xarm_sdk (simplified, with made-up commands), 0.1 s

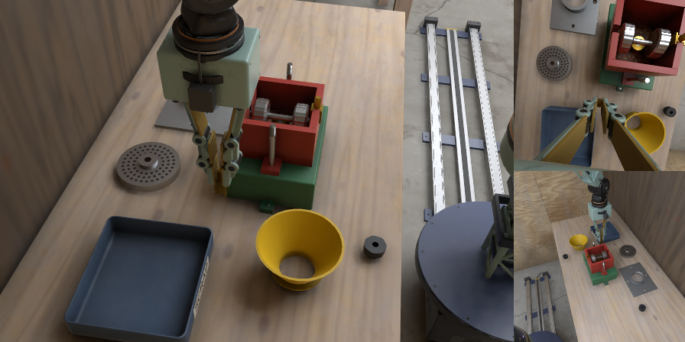R 712 435 947, -1 -2 -100, -100 0 1, 10. Camera 543 1009 1555, 13 -69 -72, -98 -19 1
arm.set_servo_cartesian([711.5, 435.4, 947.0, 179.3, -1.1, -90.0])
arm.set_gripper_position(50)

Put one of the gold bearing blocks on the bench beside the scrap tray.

arm.set_servo_cartesian([712.4, 442.3, 901.7, 180.0, 0.0, -90.0])
arm.set_gripper_position(0)
